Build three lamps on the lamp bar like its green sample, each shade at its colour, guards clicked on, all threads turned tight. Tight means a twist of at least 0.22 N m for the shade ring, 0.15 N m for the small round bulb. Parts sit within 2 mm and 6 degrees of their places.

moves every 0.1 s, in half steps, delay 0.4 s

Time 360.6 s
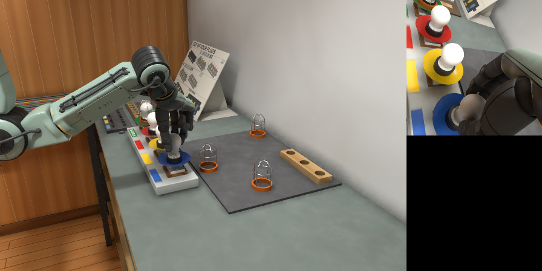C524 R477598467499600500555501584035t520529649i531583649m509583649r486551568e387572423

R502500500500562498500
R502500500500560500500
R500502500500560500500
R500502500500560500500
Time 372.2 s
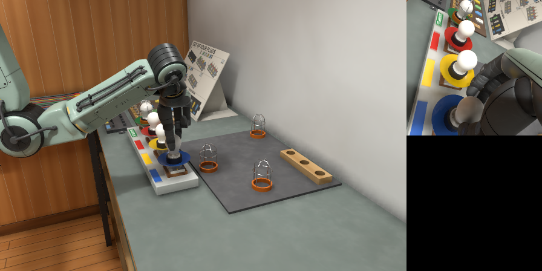C524 R477597467501600501497499600040t519526648i531586650m508585650r486548579e404570425

R498500500500582500500r500500496
R498500500500580500500t501510499m500494499r500500497
R498500502500574498500r500500497
R500500502500570498500r500501497
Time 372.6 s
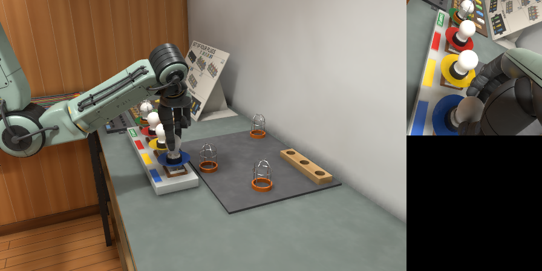C524 R477597467500600500524500597038t519528648i530585649m508585650r486548576e396571424

R500502500500566498500r500501497
R498502500500562500500
R498500502500562500500r500501497
R500502502500562500500
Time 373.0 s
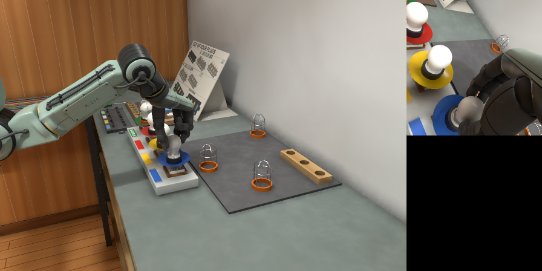C524 R477597467500600500572500569038t519528648i530585649m508585650r486549572e382572422

R500502502500562498500
R500502502498562500500r500502498
R500502502498564500500
R500502502500568500500
